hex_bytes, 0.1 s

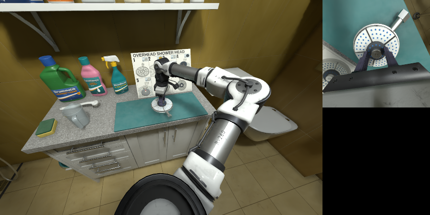R 6 442 514, 1 100 -1, -27 -1 -96, 44. Camera 500, 0 70 72, 100 0 0

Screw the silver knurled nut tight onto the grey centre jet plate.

7F68047CE800800800991
